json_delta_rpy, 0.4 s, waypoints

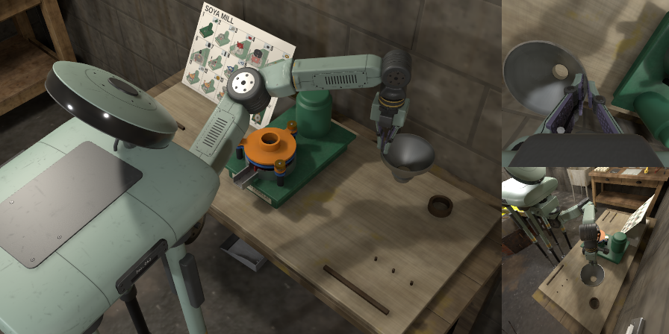R 726 -288 235, 2 1 -100, -25 97 1, 6. Base. Camera -312 -705 1285, 53 45 -72, 61 -79 -5

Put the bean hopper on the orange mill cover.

{"arm": {"position": {"x": -25.3, "y": 127.1, "z": 43.4}, "rotation": {"roll": 1.5, "pitch": 0.4, "yaw": -25.4}, "grip": 0.00}, "base": {"forward": -0.1, "left": -0.2, "turn_left": 0.0}}
